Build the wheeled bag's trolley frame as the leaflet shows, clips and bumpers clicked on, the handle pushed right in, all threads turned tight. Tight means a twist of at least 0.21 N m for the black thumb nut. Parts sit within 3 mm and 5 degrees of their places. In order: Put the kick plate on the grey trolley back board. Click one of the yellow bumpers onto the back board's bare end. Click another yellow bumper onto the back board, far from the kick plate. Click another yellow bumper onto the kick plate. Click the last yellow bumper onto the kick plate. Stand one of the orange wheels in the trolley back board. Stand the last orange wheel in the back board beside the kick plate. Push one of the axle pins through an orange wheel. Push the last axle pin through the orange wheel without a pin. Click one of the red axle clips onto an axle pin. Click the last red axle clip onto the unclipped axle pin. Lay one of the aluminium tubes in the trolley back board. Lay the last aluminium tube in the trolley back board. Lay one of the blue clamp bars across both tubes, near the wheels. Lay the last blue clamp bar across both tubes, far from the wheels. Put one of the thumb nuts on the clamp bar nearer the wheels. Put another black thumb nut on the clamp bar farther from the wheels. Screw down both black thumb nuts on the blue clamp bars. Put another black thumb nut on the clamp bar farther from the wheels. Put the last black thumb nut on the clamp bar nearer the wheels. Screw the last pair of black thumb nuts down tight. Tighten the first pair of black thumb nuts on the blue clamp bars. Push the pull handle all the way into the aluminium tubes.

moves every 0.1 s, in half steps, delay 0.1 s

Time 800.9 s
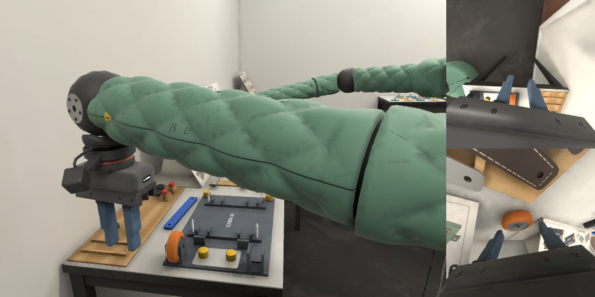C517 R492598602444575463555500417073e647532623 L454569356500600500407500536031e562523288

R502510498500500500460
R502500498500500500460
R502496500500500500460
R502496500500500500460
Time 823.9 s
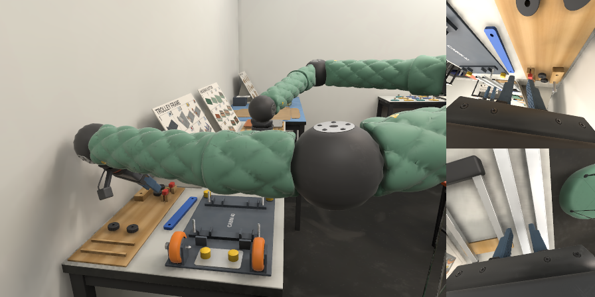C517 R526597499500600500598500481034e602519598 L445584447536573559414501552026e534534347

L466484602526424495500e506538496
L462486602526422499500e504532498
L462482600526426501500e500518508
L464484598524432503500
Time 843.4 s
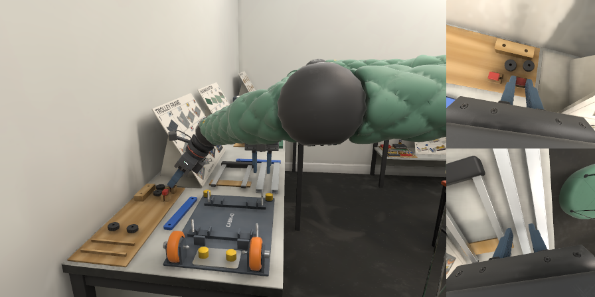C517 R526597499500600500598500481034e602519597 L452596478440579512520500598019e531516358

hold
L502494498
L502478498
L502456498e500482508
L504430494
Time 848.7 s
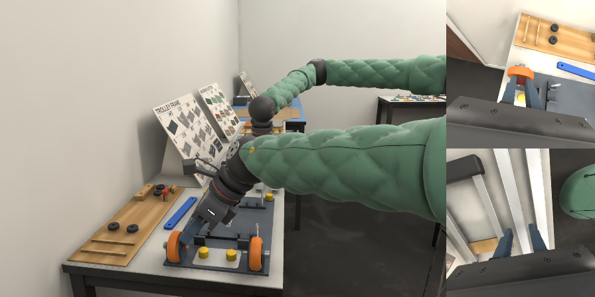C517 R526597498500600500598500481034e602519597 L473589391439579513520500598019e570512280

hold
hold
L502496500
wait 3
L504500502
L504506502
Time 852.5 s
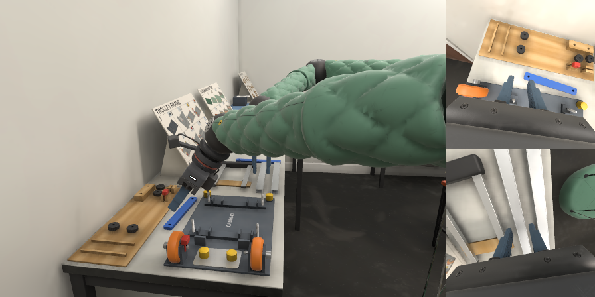C517 R526597498500600500598500481034e602519597 L461584425447584511520500598029e548506310

L465504618490500454500
L465506620490500450500
L465506618490500450500e442528687
L467506612490500454500e454538690
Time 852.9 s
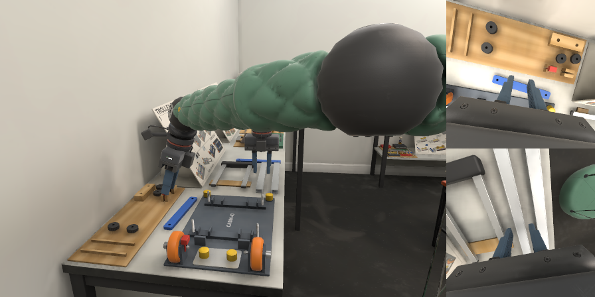C517 R526597499500600500598500481034e602519597 L453586449479598504520500598029e535508343

L472502597492500462500e468542680
L483512569495500474500e482546639
L492518536497500488500e492540588
L496516510500500496500e496530550
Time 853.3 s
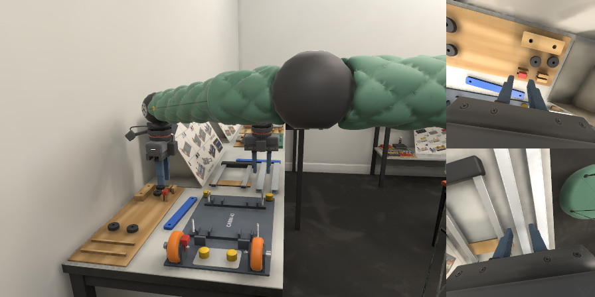C517 R526597499500600500598500481034e602519597 L449589464499600500520500598029e531512366

L500504500
hold
L502500498
hold
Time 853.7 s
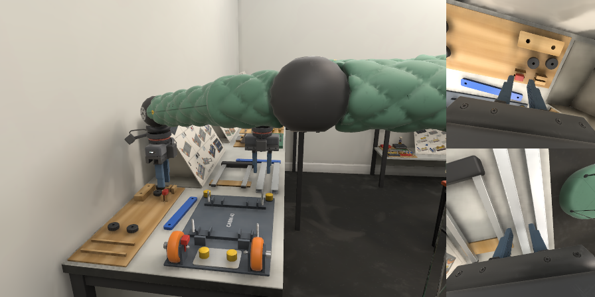C517 R526596499500600500598500481034e602519597 L448590465500600500520500598029e530514369

hold
hold
hold
L502496494
L502496492
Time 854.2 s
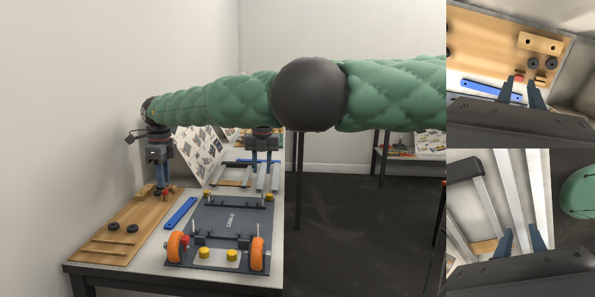C517 R526597499500600500598500481034e602519598 L448591465500600500520500598029e530514369

hold
L502498496
hold
hold
hold
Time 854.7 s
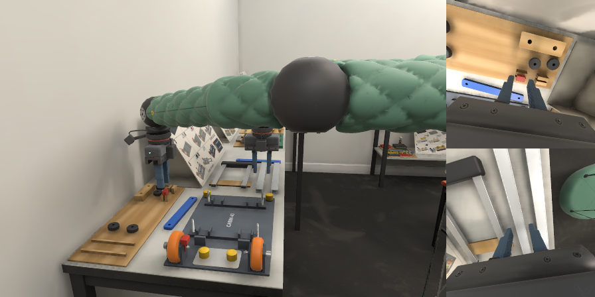C517 R526597499500600500598500481034e602519598 L448591465500600500520500598029e530514369

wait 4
L502508498
L502518498
L502526498
L502524498
L502516498
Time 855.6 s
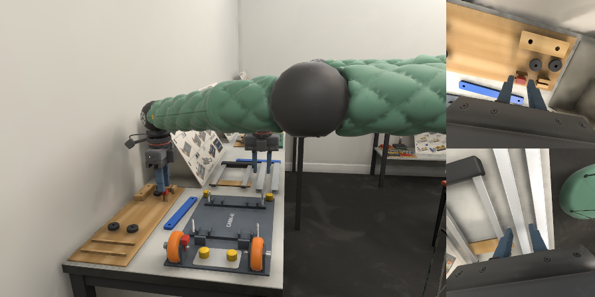C517 R526597499500600500598500481034e602519597 L448595465500600500520500598029e530517369

L502506498500500500471
L502500498
hold
hold
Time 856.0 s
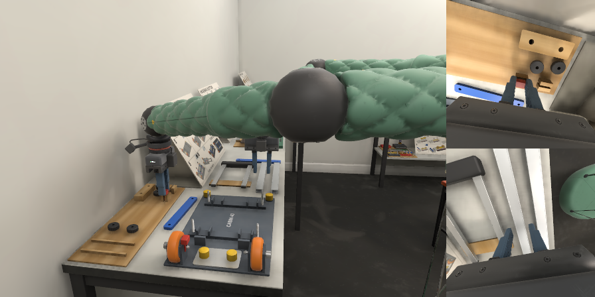C517 R526597499500600500598500481034e602519598 L448597465500600500520500598019e530518369

L502494498
L502478498
L506458494e501490512
L519444471e503476480
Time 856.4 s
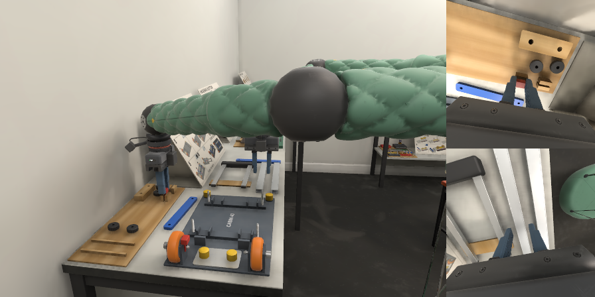C517 R526597499500600500598500481034e602519597 L448595465500600500520500598019e530517369

L538444444
L558464413
L571480393e521490383
L577490383e527494379
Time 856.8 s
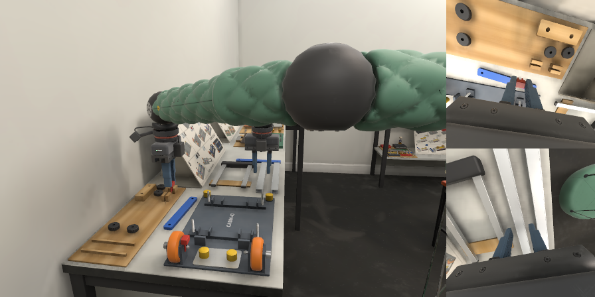C517 R526596499500600500598500481034e602519597 L459586449499600500520500598019e534509347

L581490380e535494376
L583490382e539498382
L583490382e545502384
L581490380e551498388
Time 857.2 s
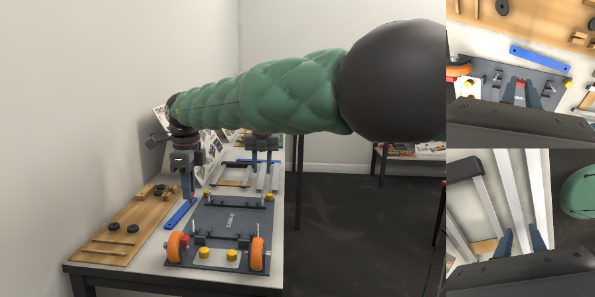C517 R526597499500600500598500481034e602519598 L473585428499600500520500598019e540506326

L579490382
L581490382
L581490384
L577492386e570508405
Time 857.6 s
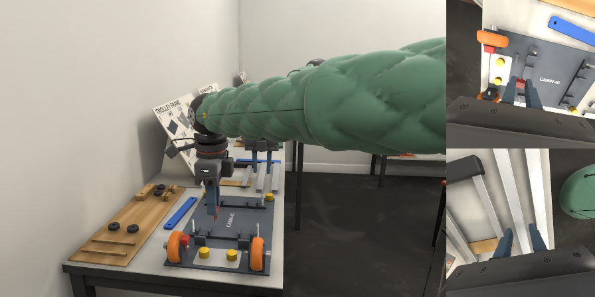C517 R526596499500600500598500481034e602519597 L489583404499600500520500598019e554505301

L571494395e570508413
L553504426e549512442
L532516457
L513516483
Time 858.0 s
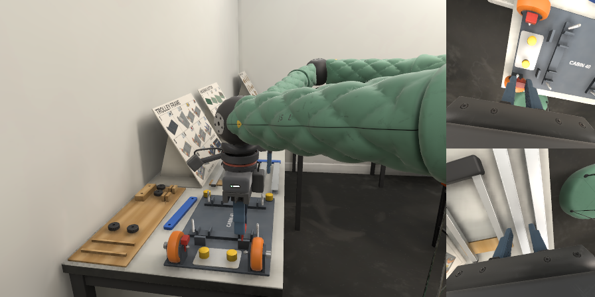C517 R526596498500600500598500481034e602519597 L502583386500600501520500598019e569507281

L506508498
hold
hold
hold
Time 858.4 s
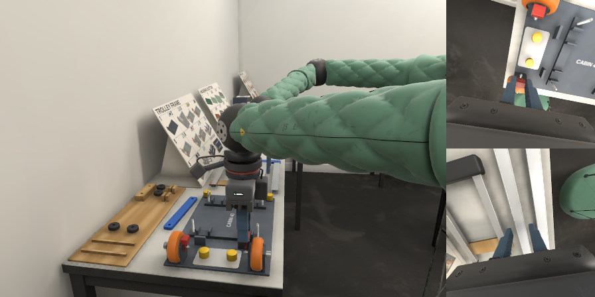C517 R526597499500600500598500481034e602519597 L503585385500600500520500598019e571508280

L502496500
hold
L500496506
hold
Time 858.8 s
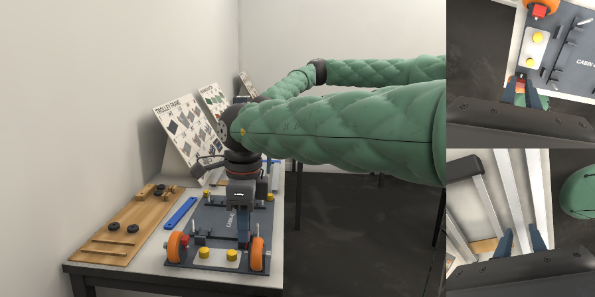C517 R526596498500600500598500481034e602519597 L503585384500600500520500598019e571508279

hold
hold
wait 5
L506498502
L508500502
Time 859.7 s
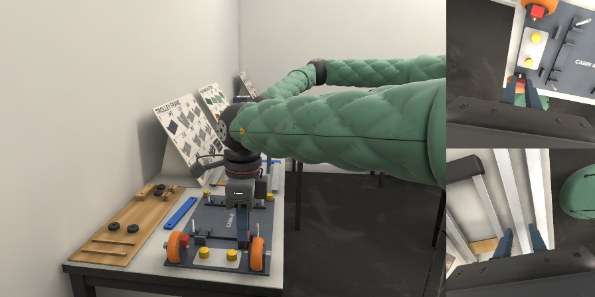C517 R526597498500600500598500481034e602519597 L503585385500600500520500598019e570508280

L506502502
L504504502
L502508502
L502512502500498502500
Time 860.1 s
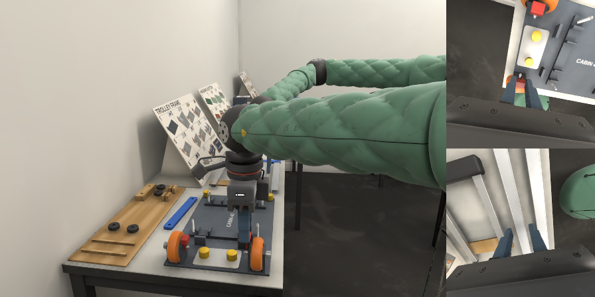C517 R526596498500600500598500481034e602519597 L503586385500600500520500598019e570508280

L502514502
L502512500
L502506500
hold
